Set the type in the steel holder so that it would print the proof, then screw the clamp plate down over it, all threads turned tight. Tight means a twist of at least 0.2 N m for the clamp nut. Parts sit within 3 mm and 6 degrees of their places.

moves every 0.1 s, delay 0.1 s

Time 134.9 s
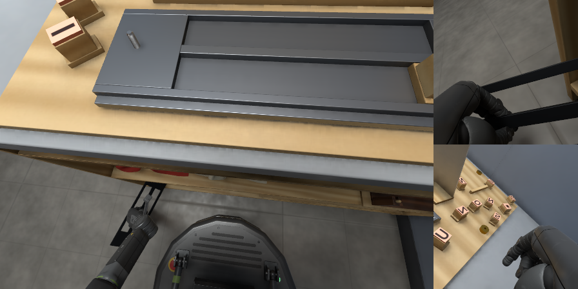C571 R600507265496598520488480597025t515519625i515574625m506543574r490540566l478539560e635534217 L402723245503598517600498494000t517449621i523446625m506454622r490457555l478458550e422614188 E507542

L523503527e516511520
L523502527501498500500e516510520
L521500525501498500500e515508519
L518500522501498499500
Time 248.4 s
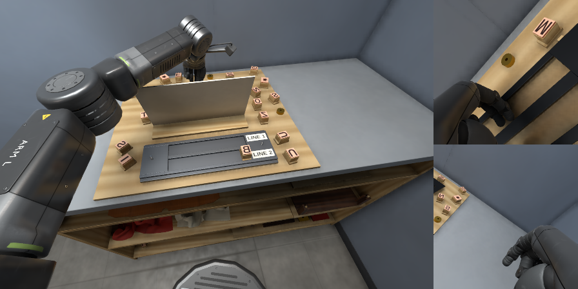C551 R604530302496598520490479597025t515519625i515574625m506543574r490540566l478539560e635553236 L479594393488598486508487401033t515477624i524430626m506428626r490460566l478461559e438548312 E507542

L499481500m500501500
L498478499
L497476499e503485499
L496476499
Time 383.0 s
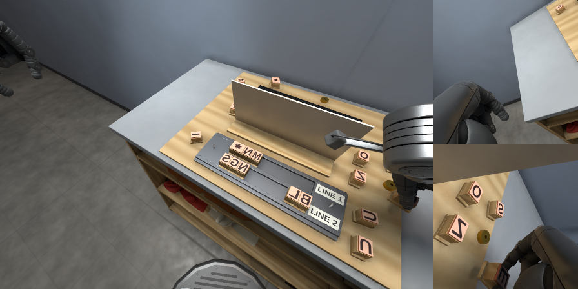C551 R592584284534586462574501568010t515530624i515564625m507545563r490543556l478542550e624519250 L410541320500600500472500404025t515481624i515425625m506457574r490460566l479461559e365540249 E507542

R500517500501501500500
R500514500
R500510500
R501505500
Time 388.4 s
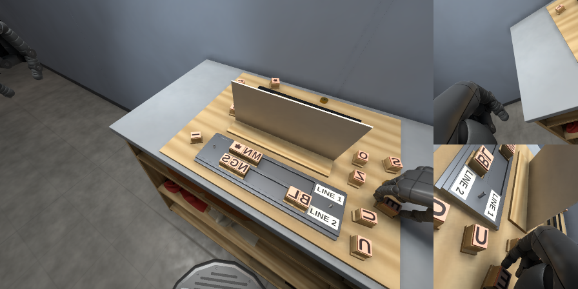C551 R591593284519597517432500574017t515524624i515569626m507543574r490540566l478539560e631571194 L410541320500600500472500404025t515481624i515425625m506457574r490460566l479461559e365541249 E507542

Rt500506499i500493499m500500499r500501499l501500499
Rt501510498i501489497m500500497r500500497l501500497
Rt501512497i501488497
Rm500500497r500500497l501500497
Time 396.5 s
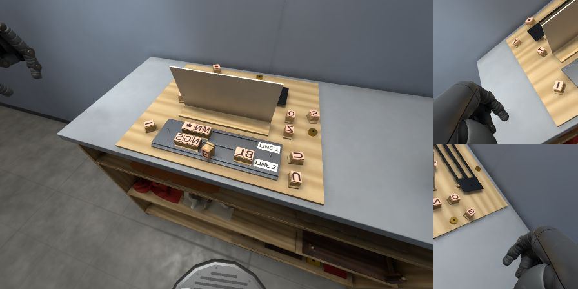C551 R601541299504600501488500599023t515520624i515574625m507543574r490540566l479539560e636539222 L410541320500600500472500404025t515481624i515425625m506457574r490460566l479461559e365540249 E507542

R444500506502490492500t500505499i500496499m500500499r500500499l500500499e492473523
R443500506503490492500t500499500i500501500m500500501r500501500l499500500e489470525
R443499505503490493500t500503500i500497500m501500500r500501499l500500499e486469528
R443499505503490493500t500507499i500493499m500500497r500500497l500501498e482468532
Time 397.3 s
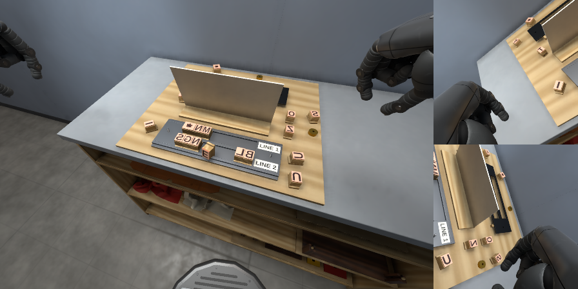C551 R556541304525596512461499592010t516530623i516566624m506543571r490540563l479540557e624514245 L410541320500600499472499404025t515481624i515425625m506457574r490460566l479461559e365540249 E507542

R445502505504490494500i499501500m500501501l500500501e461470531
R445504505505490494500r500500501
R445507504506490494500
R446510504505491494500
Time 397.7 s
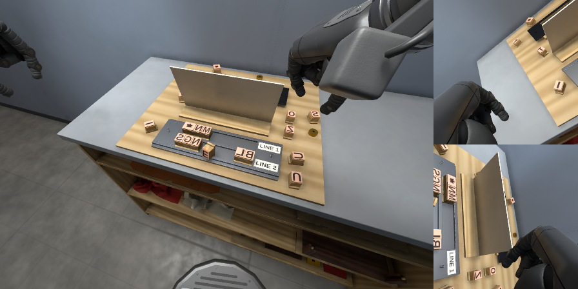C551 R533542306532592522448498585020t515522624i515571625m506544574r490540566l478540559e608502258 L410541320500600500472500404025t515481624i515425625m506457574r490460566l479461559e365540249 E507542

R448514504505491494500e450483525
R449519504506490494500
R452523504507490494500
R454530503507490495500
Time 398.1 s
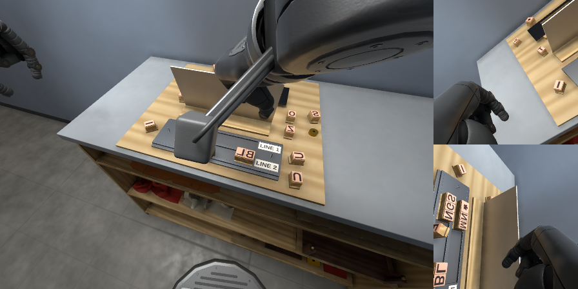C551 R511547308537587533437497578020t515522624i515571625m506544574r490540566l478539559e588494269 L410541319500600499472499404025t515481624i515425625m506457574r490460566l479461559e366540249 E507542

R459536502507490495500
R467542502507490495500e456507520
R474547501507490495500e459511518
R482549500507491496500e464516518
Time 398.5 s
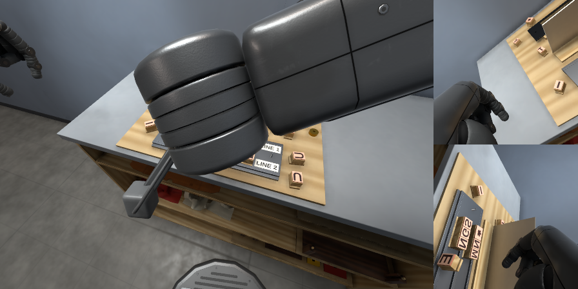C551 R492564310538579548425496566021t515522624i515571625m506544574r490540566l478539559e564497280 L411541320500600500472500404025t515481624i515425625m506457574r490460566l479461559e366540249 E507542

R489547499506491496500e472526522
R495538499505493497500e483532524
R499527498504495498500e492531521
R501514499e497519512
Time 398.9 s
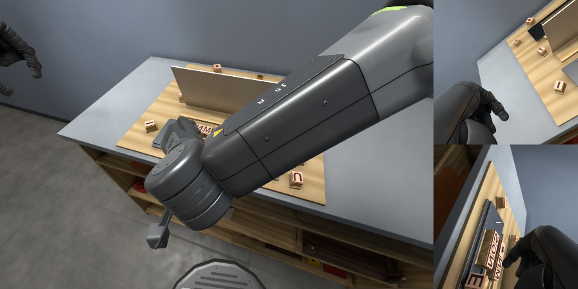C551 R487581310536573557418495558021t515522624i515571625m506544574r490540566l478539559e557505287 L411541319500600500472500404025t515481624i515425625m506457574r490460566l479461559e366540249 E507542

R501505499501499500500
hold
hold
hold
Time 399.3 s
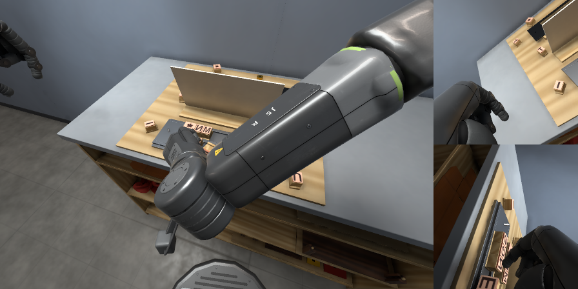C551 R487584310535572560417494556021t515522624i515571625m506544574r490540566l478539559e556510290 L411541319500600499472499404025t515481624i515425625m506457574r490460566l479461559e366540249 E507542

hold
hold
R501498499
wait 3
R504502506495500495500
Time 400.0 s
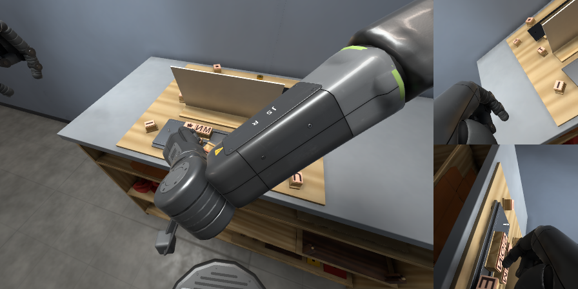C551 R487584310535572560417494556021t515522624i515571625m506544574r490540566l478539559e556510290 L411541319500600499472499404025t515481624i515425625m506457574r490460566l479461559e366540249 E507542

R506505511490500492500
R508507512492500494500
R508509509
R507509507
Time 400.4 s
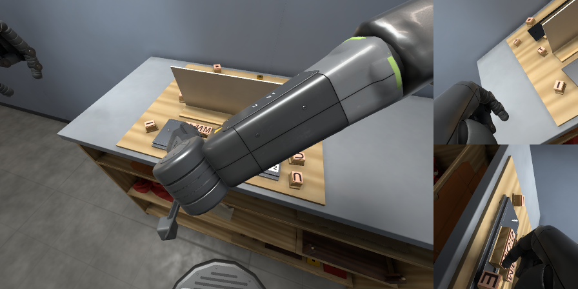C551 R489586314541574553417506556021t515522624i515571625m506544574r490540566l478539559e558511290 L411541319500600499472500404025t515481624i515425625m506457574r490460566l479461559e366540249 E507542

R506508505500500500500
R504506504
R503504502t500502500i500498500
R502501501
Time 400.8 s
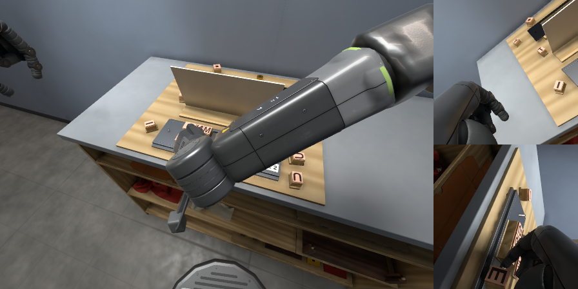C551 R491590316541574553417507556021t515522624i515571625m506544574r490540566l478539559e560513291 L411541319500600499472499404025t515481624i515425625m506457574r490460566l479461559e366540249 E507542

R502500500t501507499i501493499m500500498r500500498l501500498
Rt501511498i501489498m500500497r500500497
Rt500500501i500500501m500500501r499500500l500500501
Rt500499500i500501500m500500502r500500501l500500501
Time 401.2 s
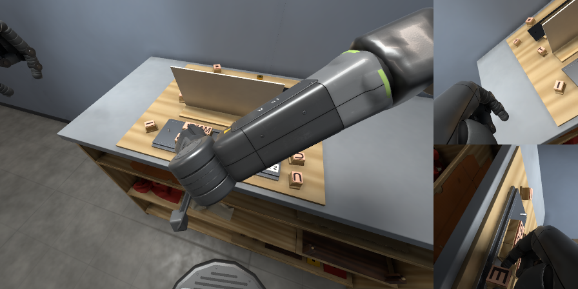C551 R492591317541574553417507556011t516528623i516565624m507544572r490540565l479540558e560514291 L411541319500600499472499404025t515481624i515425625m506457574r490460566l479461559e366540249 E507542

Rt500503499i500496499m499500500r500500499l500500499
Rt501511497i501489497m500500497r500500497l501500497
hold
Rm500500497r500500497l501500498
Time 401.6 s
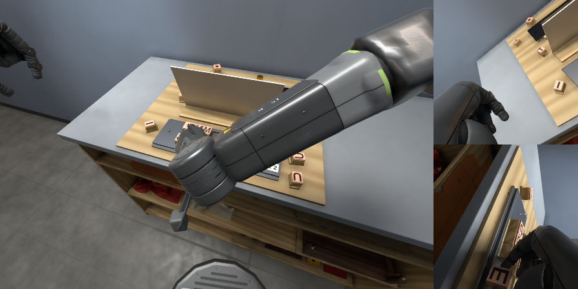C551 R492591317541574553417507556010t515529623i516564625m506544572r490540564l479540557e560514291 L411541319500600499472499404025t515481624i515425625m506457574r490460566l479461559e366540249 E507542

Rm500500497r500500497l500500498
Rm500500497l500500498
Rm500500497r500500497l500500498
R501498500
R501495500m500500497r500501497l500501498
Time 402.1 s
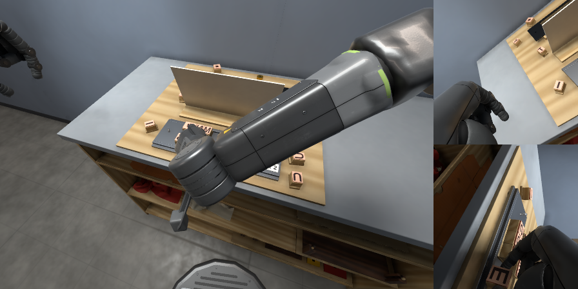C551 R492591317541574553417507556010t516529623i515564625m506544567r490540559l479540553e560514291 L411541319500600499472499404025t515481624i515425625m506457574r490460566l479461559e366540249 E507542

R500487499
R501480499
R505476499498504502500m500501498r500501499l500501499e508485491
R511477500495508504500
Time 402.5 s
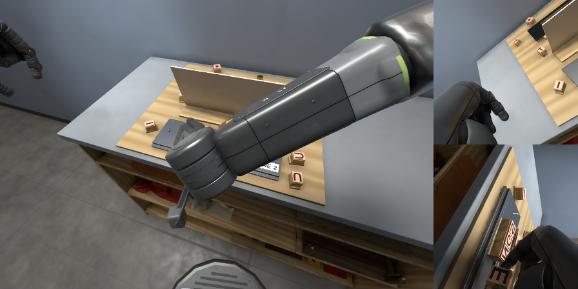C551 R492585317541574552417507556010t516529623i515564625m507544564r490541557l478541552e562511290 L411541319500600499472499404025t515481624i515425625m506457574r490460566l479461559e366540249 E507542

R518481501493513507500
R524487502491516509500t500509498r499501499
R528490502490518510500
R528493501491517511500
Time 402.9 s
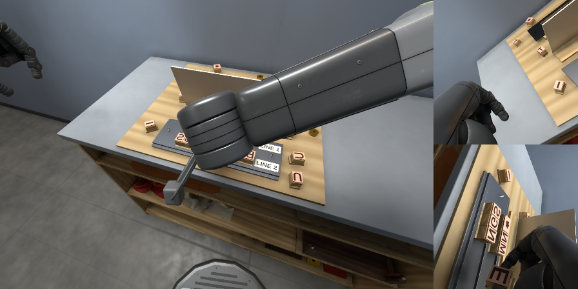C551 R499579317542584536429505570010t515529623i515564625m507545563r490542556l478541551e570508287 L411541319500600499472499404025t515481624i515425625m506457574r490460566l479461559e366540249 E507542

R528494501492517512500
R529496500493518512500e531504491
R529497500493518512500
R530497501494517512500
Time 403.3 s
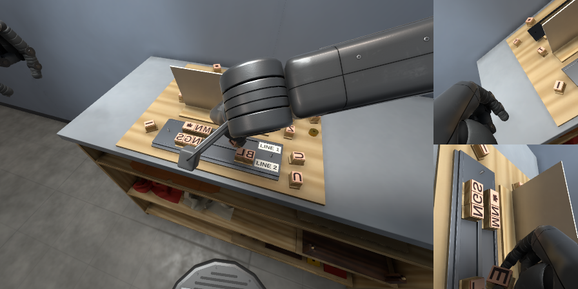C551 R512577317531594514450504587010t515530623i515564625m507545563r490542556l478542551e586511283 L410541319500600499472499404025t515481624i515425625m506457574r490460566l479461559e366540249 E507542

R530497501495517513500
R530498500496517514500
R530498500496517514500
R531499501497517514500
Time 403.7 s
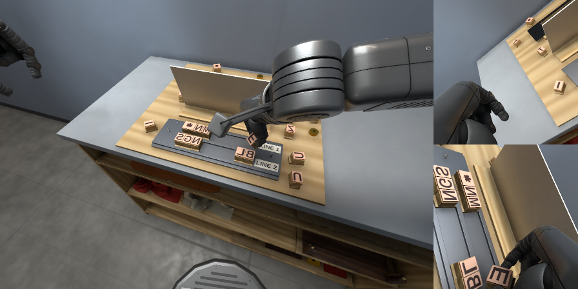C551 R523577317514599501472503596010t515530623i515564625m507545563r490542556l478542551e601516277 L410541319500600500472500404025t515481624i515425625m506457574r490460566l479461559e366540249 E507542

R530499501498517514500e532512479
R530500501499517514500e530512477
R530500501500517514500e530513475
R530501500500517515500
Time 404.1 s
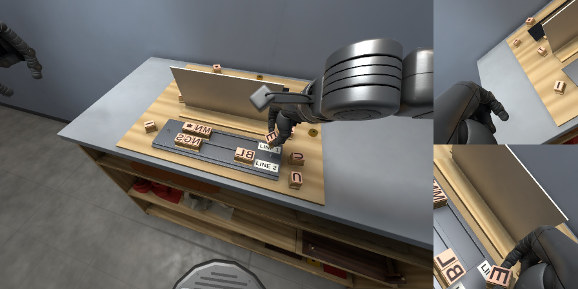C551 R533577318496600498493502600010t515530623i515564625m507545563r490542556l478542551e611521271 L410541320500600499472499404025t515481624i515425625m506457574r490460566l479461559e365540249 E507542

R530499500501516515500
R531501501502516515500
R530501501504517514500
R529502501504517514500
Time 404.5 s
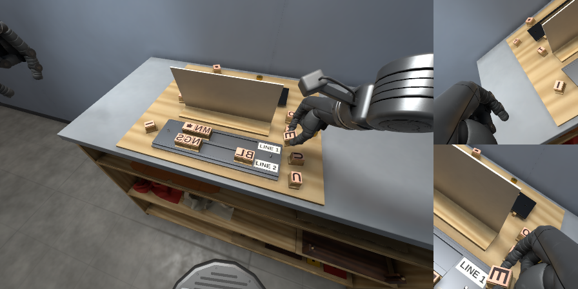C551 R546578319472596505520501598010t515530623i515564625m507545563r490542556l478542551e625531256 L410541320500600499472499404025t515481624i515425625m506457574r490460566l479461559e365541249 E507542

R529502502505517514500
R529503502505516514500
R528504503506516514500
R528505504507516513500
